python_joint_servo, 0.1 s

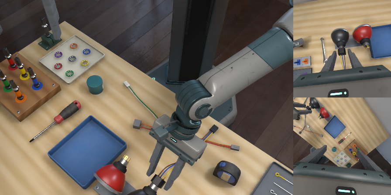R joints -26 135 27 87 130 -86 16, 569 -465 414, 0 0 -100, 0 -100 0, 128. L joints 99 -4 -119 62 -80 46 -150, 778 -141 115, 34 -25 -90, -59 -81 0, 48. Torso joints 692. Camera 1090 -151 910, -58 -5 -81, -8 100 0
right.servo_j([-0.451, 2.353, 0.472, 1.514, 2.264, -1.507, 0.286])
right.gripper.move(0.128)
left.servo_j([1.732, -0.062, -2.076, 1.082, -1.397, 0.807, -2.620])
left.gripper.move(0.048)
torso.move(0.692)

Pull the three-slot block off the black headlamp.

right.servo_j([-0.450, 2.353, 0.472, 1.515, 2.264, -1.507, 0.286])
left.servo_j([1.696, -0.085, -2.081, 1.029, -1.407, 0.796, -2.640])
left.gripper.move(0.042)
